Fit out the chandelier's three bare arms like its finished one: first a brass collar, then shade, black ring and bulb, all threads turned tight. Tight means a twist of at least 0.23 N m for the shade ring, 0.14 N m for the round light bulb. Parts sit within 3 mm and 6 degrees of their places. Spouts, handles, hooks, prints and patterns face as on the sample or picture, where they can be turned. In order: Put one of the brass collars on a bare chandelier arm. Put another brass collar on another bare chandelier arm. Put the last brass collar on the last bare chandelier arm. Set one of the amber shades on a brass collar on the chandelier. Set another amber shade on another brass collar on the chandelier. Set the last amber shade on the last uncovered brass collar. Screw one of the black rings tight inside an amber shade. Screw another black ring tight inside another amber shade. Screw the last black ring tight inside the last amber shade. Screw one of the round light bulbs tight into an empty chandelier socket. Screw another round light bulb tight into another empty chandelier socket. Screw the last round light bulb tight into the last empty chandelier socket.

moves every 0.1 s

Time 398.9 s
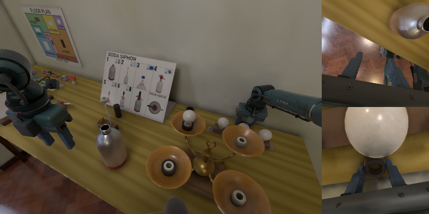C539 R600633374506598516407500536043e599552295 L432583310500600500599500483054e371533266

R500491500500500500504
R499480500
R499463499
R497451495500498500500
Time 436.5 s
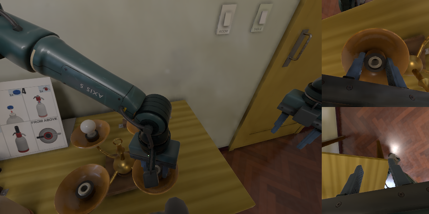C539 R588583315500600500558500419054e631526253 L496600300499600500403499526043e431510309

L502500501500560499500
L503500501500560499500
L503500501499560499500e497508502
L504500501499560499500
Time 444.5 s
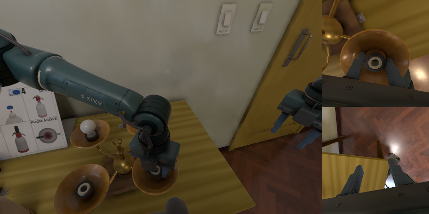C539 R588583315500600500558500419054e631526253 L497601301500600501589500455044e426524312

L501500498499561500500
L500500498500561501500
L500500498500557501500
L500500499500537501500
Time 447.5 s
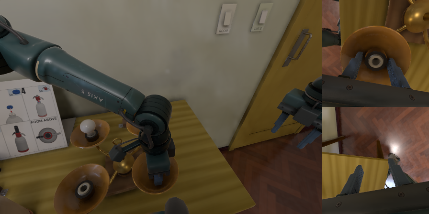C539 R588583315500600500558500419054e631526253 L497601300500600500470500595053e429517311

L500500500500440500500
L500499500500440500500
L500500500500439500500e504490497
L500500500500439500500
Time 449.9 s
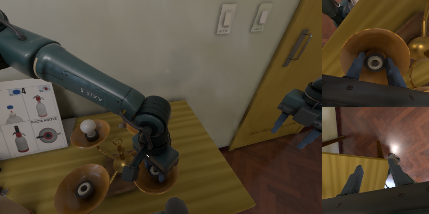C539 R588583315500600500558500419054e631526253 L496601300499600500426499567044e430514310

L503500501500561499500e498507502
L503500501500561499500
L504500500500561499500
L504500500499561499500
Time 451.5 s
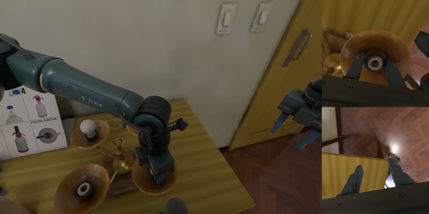C539 R588583315500600500558500419054e631526253 L497602300500600500532500405044e426525313

L500500498500536501500
L500500499500514501500
hold
hold
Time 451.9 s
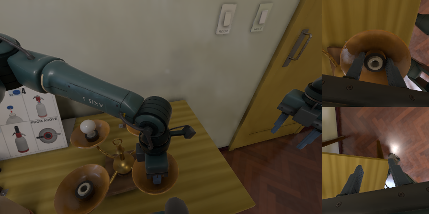C539 R588583315500600500558500419054e631526253 L497602300500600500511500401044e426526313

L499500499500500500510
L499500499500500500509
L500500500
hold
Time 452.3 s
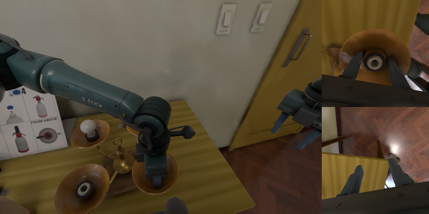C539 R588583315500600500558500419054e631526253 L497602300500600500511500401053e426526313

L500500500500496501500
L500500500500476500500
L500500500500455500500
L500500500500445500500e501495499
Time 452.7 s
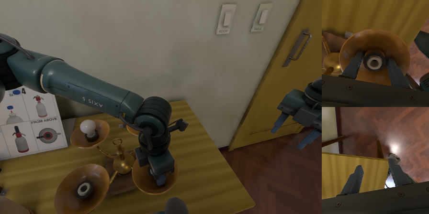C539 R588583315500600500558500419054e631526253 L497602300500600500542500409053e426526313

L500500500500443500500
L500500500500442500500
L500500500500442500500e502494499
L500500500500442500500
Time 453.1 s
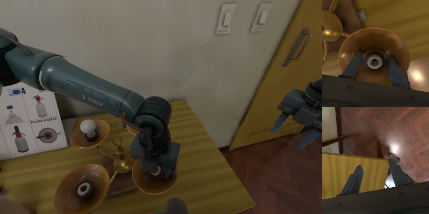C539 R588583315500600500558500419054e631526253 L497602300500600500598500481053e427523312

L500499500500442500500
L500500500500442500500e502495499
L500500500500446500488
L500500500500465500500
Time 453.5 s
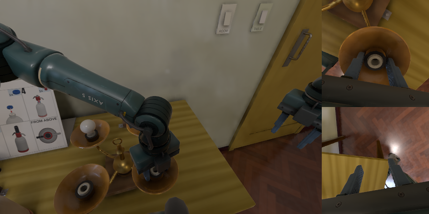C539 R588583315500600500558500419054e631526253 L496602300499600500583501556044e427521312

hold
hold
L501500501500503500500
L501500501500518500496
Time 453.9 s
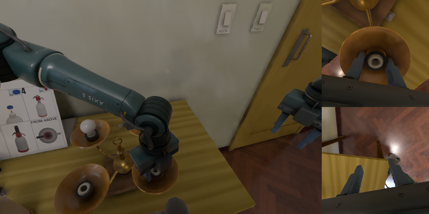C539 R588583315500600500558500419054e631526253 L497602300499600500581501559043e428521312

L500500501500535499500e498502500
L501500501500543499500
L501500501500545500500
L501500501500545500500
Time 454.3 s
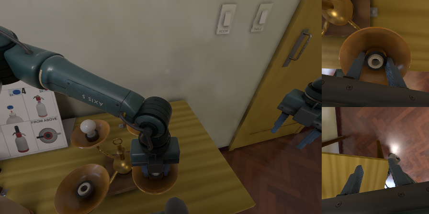C539 R588583315500600500558500419054e631526253 L496602300499600500600501508043e427522312

L501500501500546499500
L502500501500546499500e499502500
L502500501500545500500
L502500501500545499500
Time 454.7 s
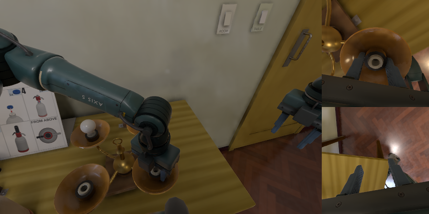C539 R588583315500600500558500419054e631526253 L496602300499600500585501447044e427523313

L502500500500544499500
L502500499500530500500
hold
hold
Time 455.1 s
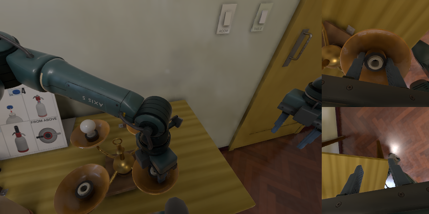C539 R588583315500600500558500418054e631526253 L496602300499600500559501419044e426525313

L501500499
L501500499500504500510
hold
hold
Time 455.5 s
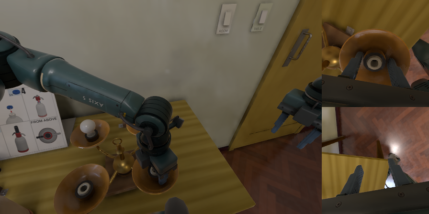C539 R588583315500600500558500419054e630526253 L497602300499600500556501417054e426525313

hold
hold
hold
L500492500
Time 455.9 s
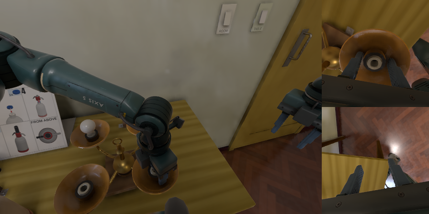C539 R588583315500600500558500419054e631526253 L497601300499600500556501417054e426525313

L500481501500499500500
L499468504500497499500e492482493
L495461510500492500513e488477490
L488463526500477500500
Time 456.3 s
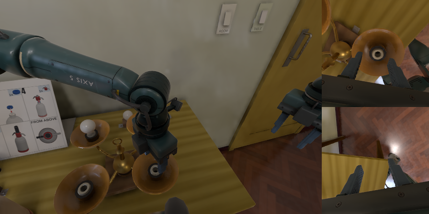C539 R588583315500600500558500419054e630526253 L495588303500600500563501422059e423518310

L480471542499463500500
L475484551499455500500
L474495554500452501500e484499493
L474503555501451501500e490501496
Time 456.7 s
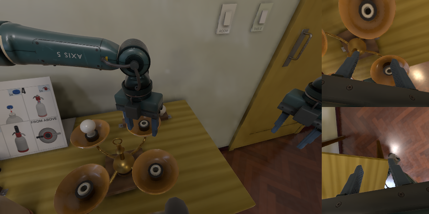C539 R588583315500600500558500419054e631526253 L485582325500600499598500478067e414516306

L474507555501451501500e493503498
L474510555501452500500e497506501
L474510556501452500500e501507503
L474511555501451500500e506508506
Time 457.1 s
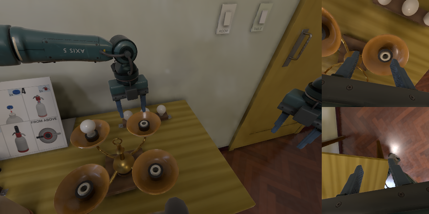C539 R588583315500600500558500419054e631526253 L474585348500600500588500548067e413518306

L474514554500451501500e511511508
L474520554500453501500e516515511
L476527552501455501500
L480536543502462501500
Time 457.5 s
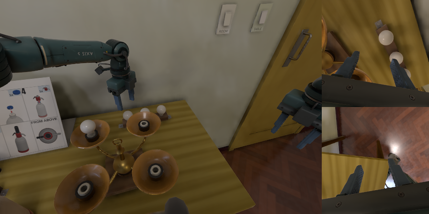C539 R588583315500600500558500419054e631526253 L465593368500600499545501589067e419525310

L485542531501471500500
L492536518501484500500
L498526507501494500500
L501513501
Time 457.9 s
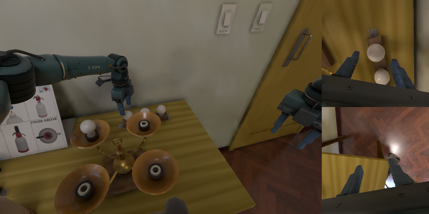C539 R588583315500600500558500419054e631526253 L460608377500600500518500598067e424534314

L501505500
hold
hold
L502506500
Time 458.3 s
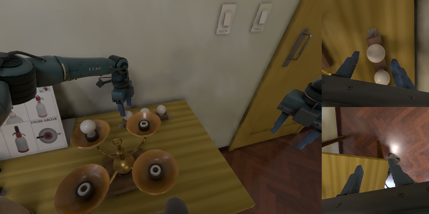C539 R588583315500600500558500418054e631526253 L460608377500600500518500598067e424535314

L502513501
L502520501
L501524500
L500522500500501501500
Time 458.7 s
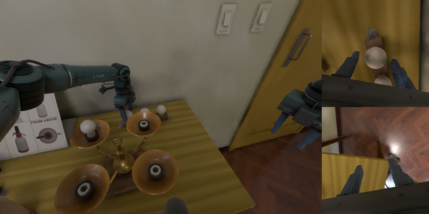C539 R588583315500600500558500419054e631526253 L461617377500600500518500598067e426539314

L500517500500501501477
L500509500
hold
hold
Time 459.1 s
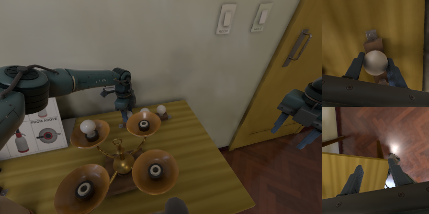C539 R588583315500600500558500419054e631526253 L461620377499600500519500598045e427542315

hold
L500499500500500500497
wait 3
L500492500
L501481500
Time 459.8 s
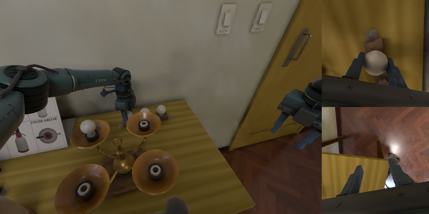C539 R588583315500600500558500419054e631526253 L461620377499600500519500598045e427541315

L501468500500499500500
L501458498500497500500
L504447493500491499500e492467495
L508441486500484499500e491462492
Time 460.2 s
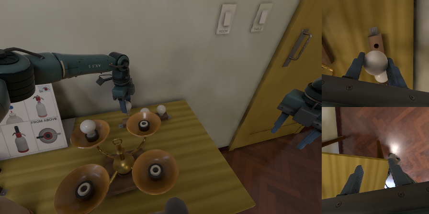C539 R588583315500600500558500419054e631526253 L462602376500600500513500599045e424531313

L512443476500473500500e488461488
L517451467500463500500e488463486
L519463461500455500500e490465485
L521474458500452500500
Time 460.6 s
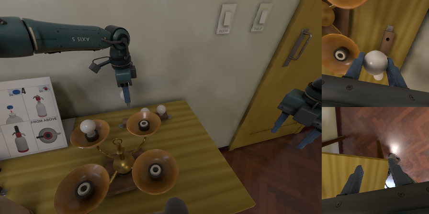C539 R588583315500600500558500418054e631526253 L467582365500600501472499596045e419515307

L521483457500450500500
L521489456500450499500
L521493456499450499500e502475487
L522494456499450499500
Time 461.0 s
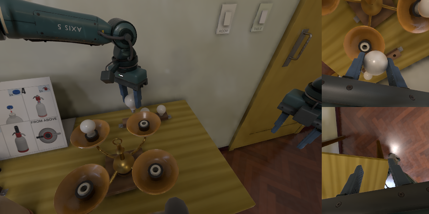C539 R588583315500600500558500419054e631526253 L476576347500600501416499554045e417504302

L522494456500450500500
L521495457500450500500
L521496457499450500500e517472484
L521496456499449499500e521470481
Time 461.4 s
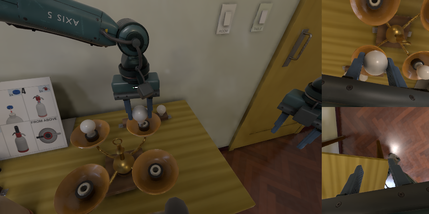C539 R588583315500600500558500419054e631526253 L486574326500600500403500476045e423492295

L522498456500450499500
L521502456500450500500
L520509457499451500500
L519515461499455499500
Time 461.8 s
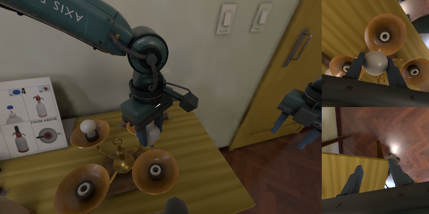C539 R588583315500600500558500419054e631526253 L495575307499600501444500417045e435480286

L513518474499470499500
L506518487499485500500
L502511496499494500500
L500504499
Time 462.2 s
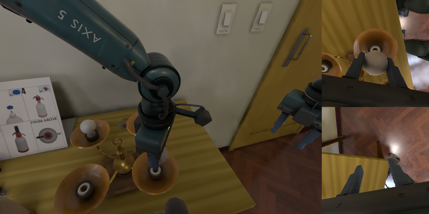C539 R588583315500600500558500419054e630526253 L498582300500600500471500404045e444478284

hold
hold
L498503501500494500500
L496506501500487500500
